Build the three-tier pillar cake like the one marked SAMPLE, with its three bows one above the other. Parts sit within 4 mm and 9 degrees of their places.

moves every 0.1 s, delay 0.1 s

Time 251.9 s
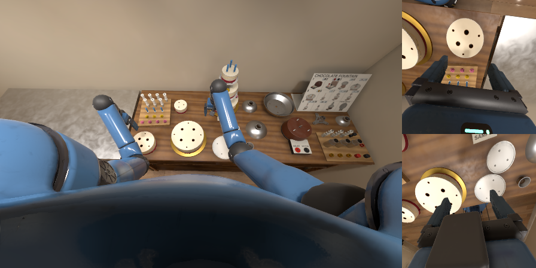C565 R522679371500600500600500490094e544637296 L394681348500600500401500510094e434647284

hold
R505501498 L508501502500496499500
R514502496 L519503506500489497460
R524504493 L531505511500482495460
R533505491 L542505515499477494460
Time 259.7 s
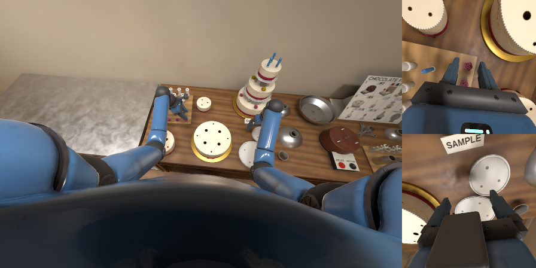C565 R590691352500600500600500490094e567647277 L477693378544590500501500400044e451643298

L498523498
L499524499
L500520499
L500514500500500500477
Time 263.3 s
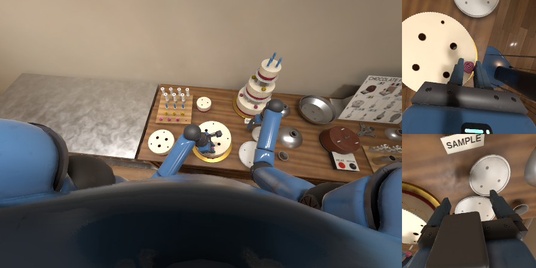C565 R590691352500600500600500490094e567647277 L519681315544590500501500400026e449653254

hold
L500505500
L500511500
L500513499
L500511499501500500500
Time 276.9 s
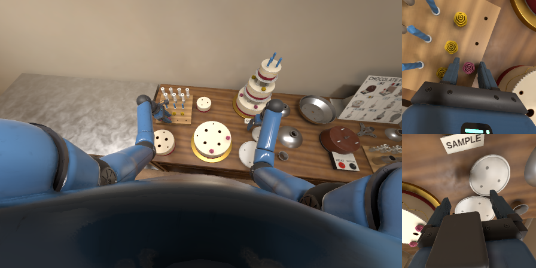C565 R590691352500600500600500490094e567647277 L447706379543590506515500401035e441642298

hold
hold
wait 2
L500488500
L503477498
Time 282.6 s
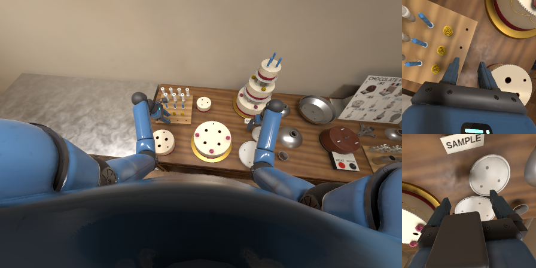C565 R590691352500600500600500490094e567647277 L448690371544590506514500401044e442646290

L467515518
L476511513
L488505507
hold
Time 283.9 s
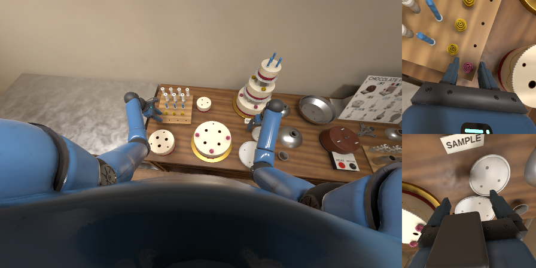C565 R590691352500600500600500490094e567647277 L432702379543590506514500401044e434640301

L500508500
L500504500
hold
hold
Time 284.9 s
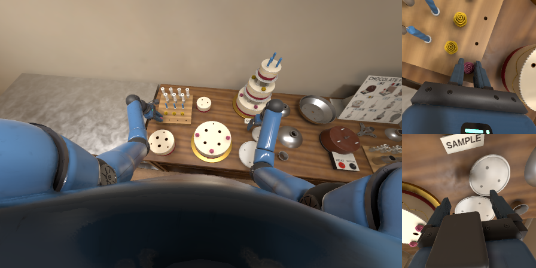C565 R590691352500600500600500490094e567647277 L433703379543590506514500401025e434640301

L519474496
L536478493
L546481491
L550484491
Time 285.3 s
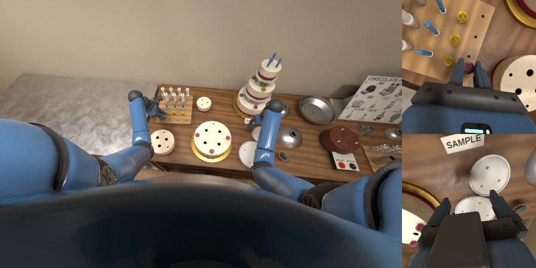C565 R590691352500600500600500490094e567647277 L446693377543590506514500401025e441643296

L550486491
L549486491
L549486490
L550485490
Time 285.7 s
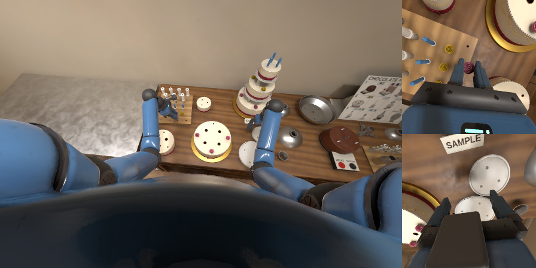C565 R590691352500600500600500490094e567647277 L468687373543590506515500401025e448646290

L550486491
L550486491
L550488491
L550489490
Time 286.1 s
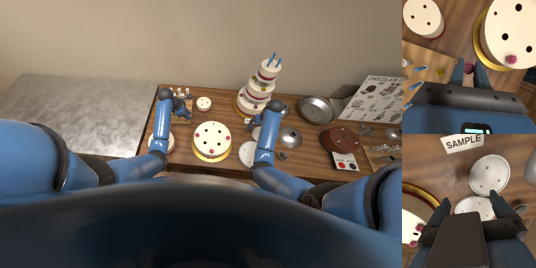C565 R590691352500600500600500490094e567647277 L487682370543590506515500401025e453647289

L550492490
L551495491
L551498491
L549501491
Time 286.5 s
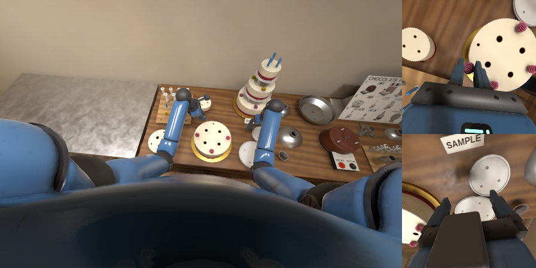C565 R590691352500600500600500490094e567647277 L512679365543590506514500401025e462646288

L537506493
L523511495
L511508498
hold
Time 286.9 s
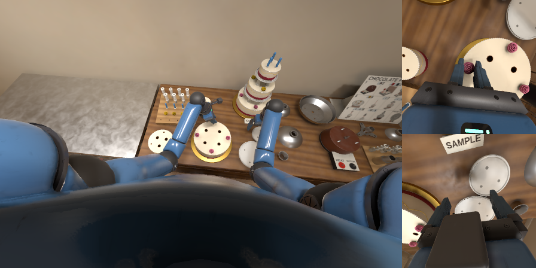C565 R590691352500600500600500490094e567647277 L524682363543590506514500401025e465646288

L499500500
hold
hold
hold
hold
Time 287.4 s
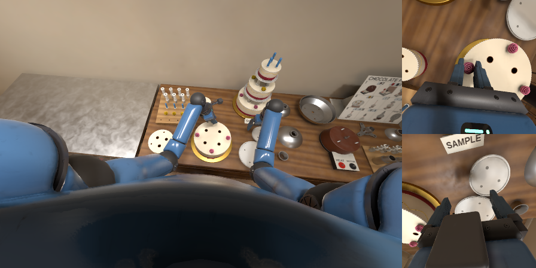C565 R590691352500600500600500490094e567647277 L524682363543590506514500401025e465646288

L500503499
L501506499500499500500
L500509499
L500510500
L500506500
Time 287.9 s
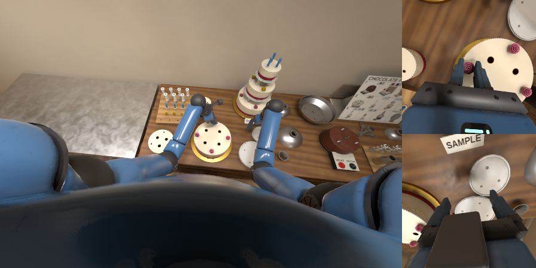C565 R590691352500600500600500490094e567647277 L524686363543590507515500401025e465646288

L500502500
hold
hold
L500506500
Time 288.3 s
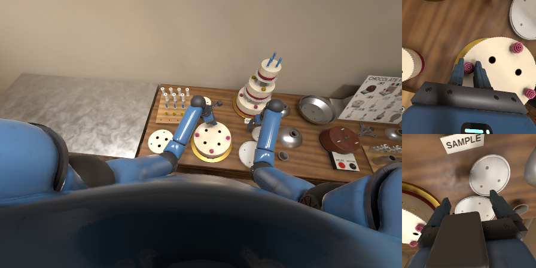C565 R590691352500600500600500490094e567647277 L524687363543590507515500401025e465646287

L500512500500500500519
L500509500
hold
hold
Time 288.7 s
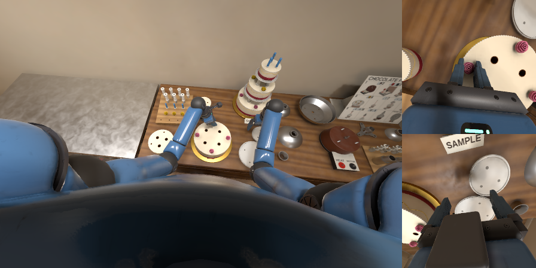C565 R590691352500600500600500490094e567647277 L524690363543590507515500401025e465646287

hold
hold
L499498500
L495488505500498500500
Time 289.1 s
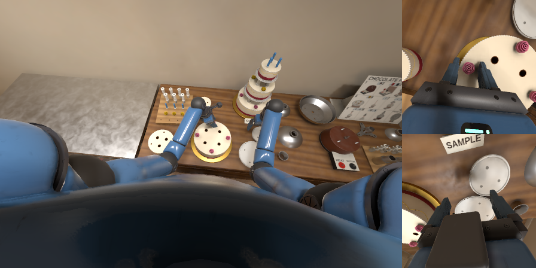C565 R590691352500600500600500490094e567647277 L524690363543590507515500401044e465646287

L489479512500494500500
L479477524501489501500
L470481535502484502500
L466485540502481501500
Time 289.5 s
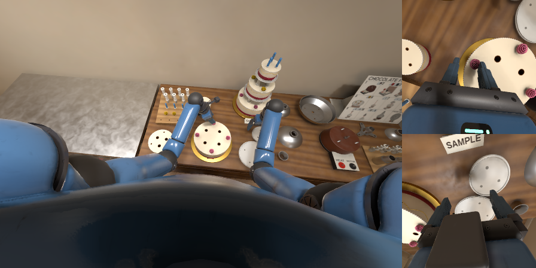C565 R590691352500600500600500490094e567647277 L517682371541590513527501404044e464645291

L464489541502481501500
L464493542502481500500
L464495542503480499500
L463497541504480499500
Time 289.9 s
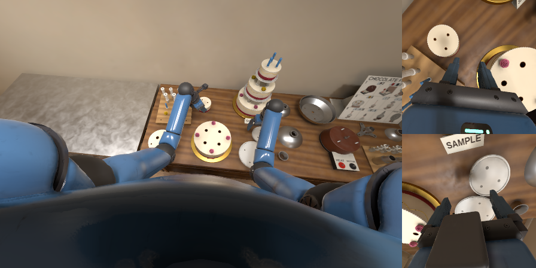C565 R590691352500600500600500490094e567647277 L504678387536590525551503414044e462643297

L463499541504481498500
L464499542504481497500
L464499542505481496500
L464499542505481496500
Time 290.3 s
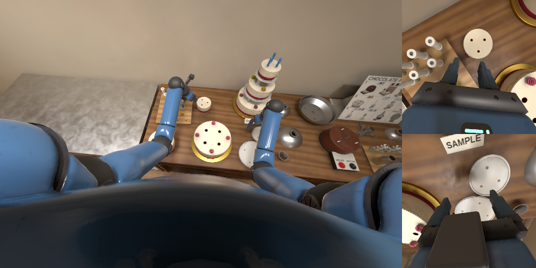C565 R590691352500600500600500490094e567647277 L487677405529587539574505433044e458639304

L463499541505481495500
L464499541506481494500
L466500539506483494500
L474506530505487496500
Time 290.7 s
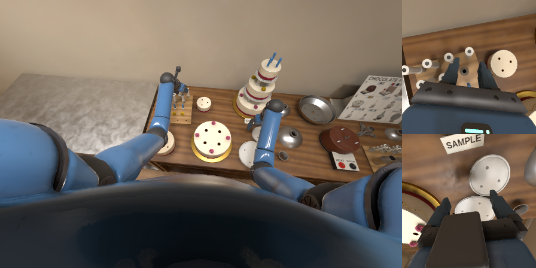C565 R590691352500600500600500490094e567647277 L469677425522581555592502460044e452632315

L483511519503492497500
L492508509502496498500
hold
hold
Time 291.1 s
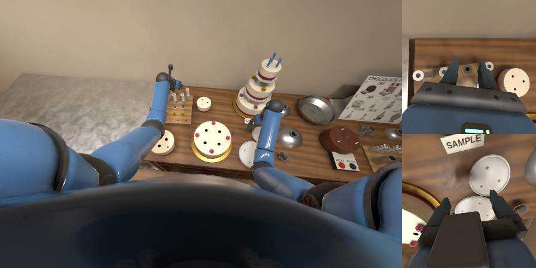C565 R590691352500600500600500490094e567647277 L462680433519578560595499470044e451629317

L501500499
hold
hold
hold
L501511500
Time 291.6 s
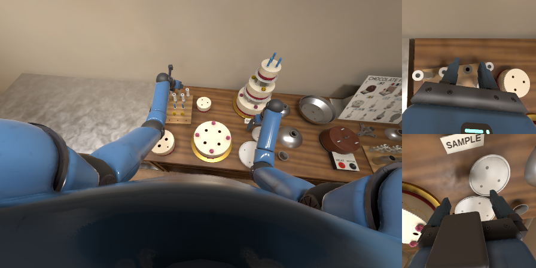C565 R590691352500600500600500490094e567647277 L463680433519578560595500470044e451630318

L501521500499500500500
L501522500
L500518500500500500474
L500511499
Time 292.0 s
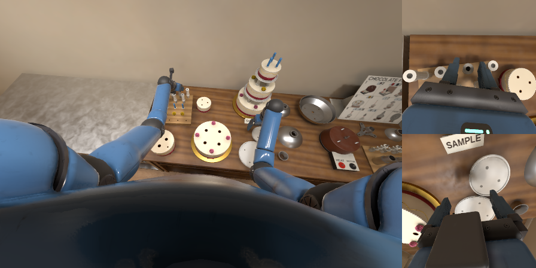C565 R590691352500600500600500490094e567647277 L463688433519578559595499470044e451628319

L500504499
hold
hold
hold
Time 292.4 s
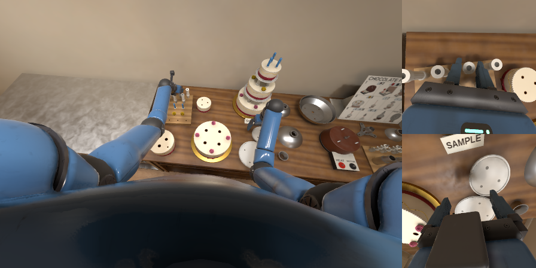C565 R590691352500600500600500490094e567647277 L463691433519578560595500470023e451628320

hold
hold
hold
L500487500
L500473500
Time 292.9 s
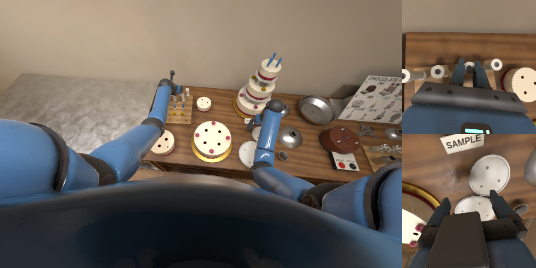C565 R590691352500600500600500490094e567647277 L463690433519578559595499470023e451628319

L501461498
L503455496500501501500
L507452490499503501500
L510452484499504500500
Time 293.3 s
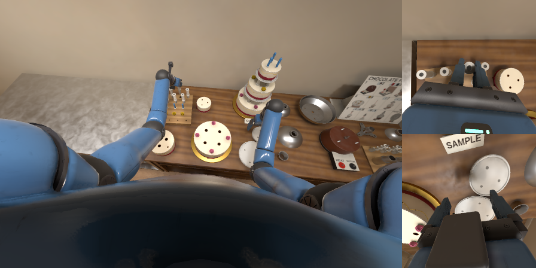C565 R590691352500600500600500490094e567647277 L465670431520578559595500468023e452631316

L515457477499505500500
L521464470498507501500
L525472463498509501500
L527480459498510501500
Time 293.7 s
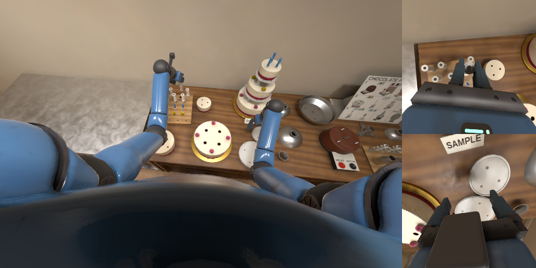C565 R590691352500600500600500490094e567647277 L471655420523579556592501461023e453634313

L529487456498510501500
L530492455498511500500
L531498454498511500500
L530502454499511500500
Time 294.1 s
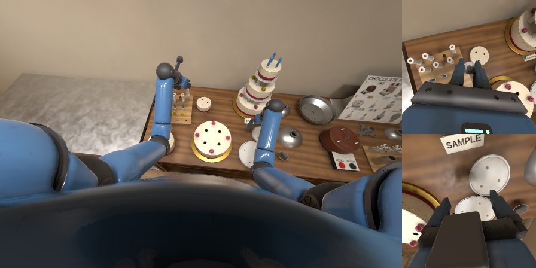C565 R590691352500600500600500490094e567647277 L484649401531581550585501447023e456640303

L530505455499511500500
L531507455499511500500
L531509454499511499500
L530511455499511499500
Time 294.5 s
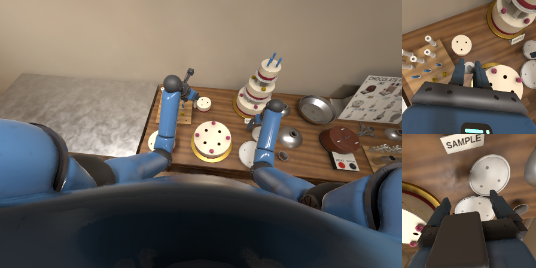C565 R590691352500600500600500490094e567647277 L499652379539581543574500433023e459647288

L529512455500511499500
L529512455500511499500
L529512456500511499500
L529512456500510499500
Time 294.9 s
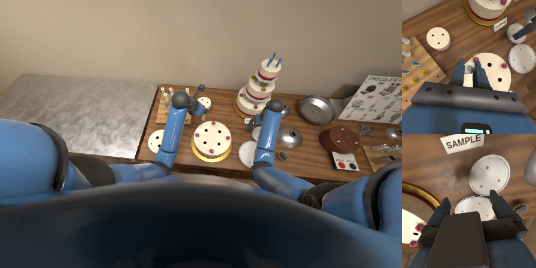C565 R590691352500600500600500490094e567647277 L510657362545581537564500423023e458650278

L528512456500510498500
L528512456501511498500
L528512456501511498500
L527512457501510498500
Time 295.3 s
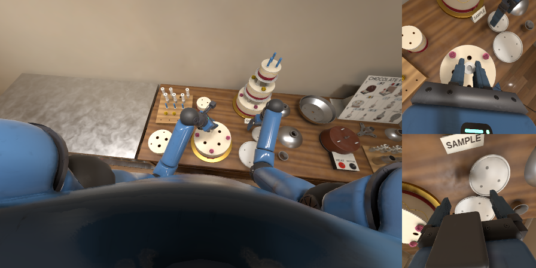C565 R590691352500600500600500490094e567647277 L523662342552580531551500414023e456652265

L522509465501508498500
L516506475501505498500
L509503487500503499500
hold
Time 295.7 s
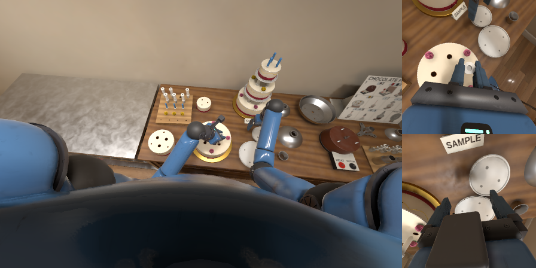C565 R590691352500600500600500490094e567647277 L532666328557578526542500409023e451653257

hold
hold
L500500500
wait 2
L499503500
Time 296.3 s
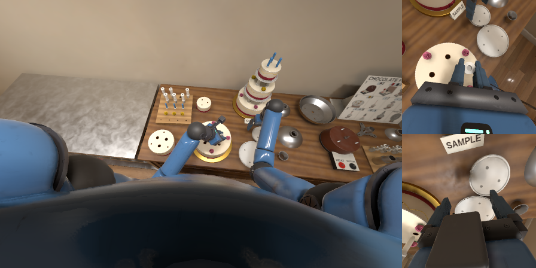C565 R590691352500600500600500490094e567647277 L532666328557578526541500409023e451653258

L499507500501500499500
L499510499
L499511499
hold
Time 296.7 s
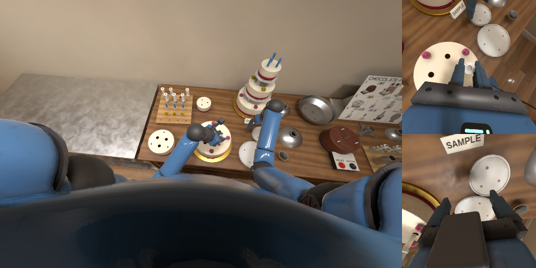C565 R590691352500600500600500490094e567647277 L532670328558577526541500409023e450653255

L500502500
hold
hold
L500508500
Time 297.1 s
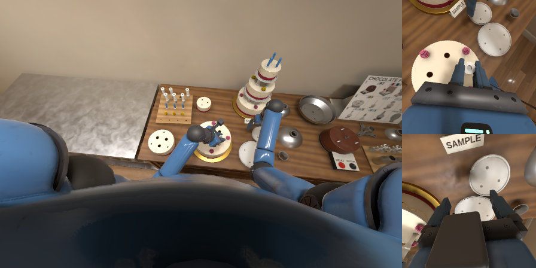C565 R590691352500600500600500490094e567647277 L532671328558577526541500409023e449653255

L500516500
L500519500
L500518500
L500515500
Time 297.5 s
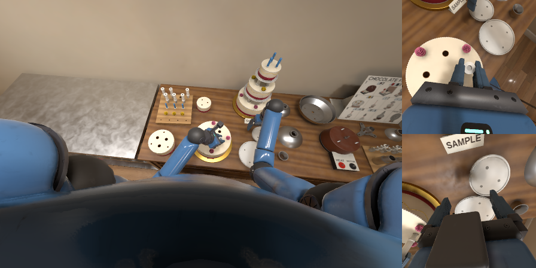C565 R590691352500600500600500490094e567647277 L532678328558577526541500409023e448653254

L500511499500500500521
L500506499
hold
L499500500
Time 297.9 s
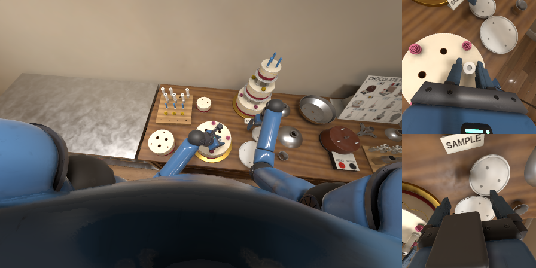C565 R590691352500600500600500490094e567647277 L532682328558577526541500409044e447653253

L499498500
L500486500
L499472501
L493465507499499501500
